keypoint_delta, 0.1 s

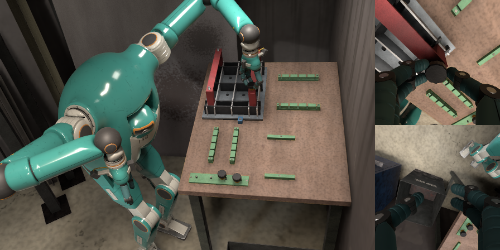R -327 1007 767, 0 100 0, -22 0 97, 39, tips 0 -29 146, 12 27 147, -12 27 147. L 106 1094 1327, 0 100 0, 56 0 -83, 25, tips 0 21 145, 12 -20 146, -12 -22 146. Base. Camera 1267, -10 69 71, 99 14 0

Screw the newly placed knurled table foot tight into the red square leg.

R500501500500499495498499504t500500500i500500500m500500500 L499500500478501507522500493t500491497i500506499m500508497 B500500500
